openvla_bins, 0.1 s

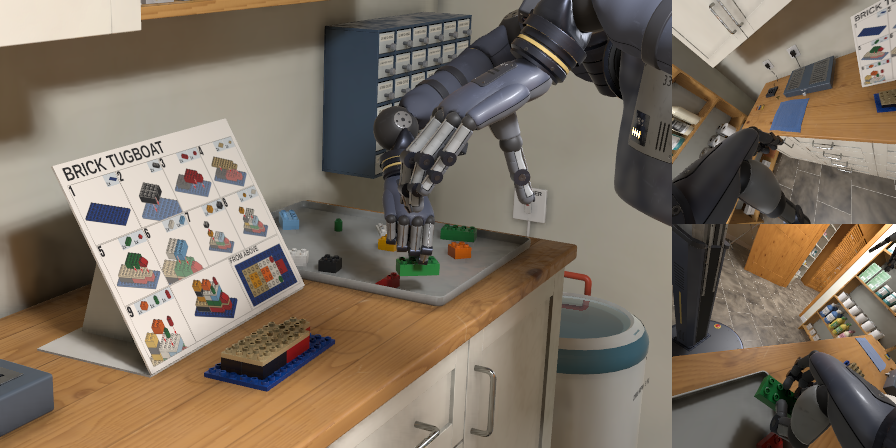R 126 62 1768, -2 96 27, 18 27 -94, 8, tips 18 30 107, 18 61 108, 6 44 67, -10 41 60, -21 40 55. L 129 -29 1088, -2 96 27, 98 -3 20, 96, tips 15 12 123, 21 -106 124, 4 -106 125, -13 -107 122, -28 -104 102. Camera 589, 2 -96 -27

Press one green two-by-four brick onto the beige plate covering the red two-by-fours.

116 131 113 128 137 130 0 128 128 128 128 128 128 128 128 128 128 128 128 128 129 127 128 128 128 128 128 128 255 128 128 128 128 128 128 128 128 128 128 128 128 128 128 128
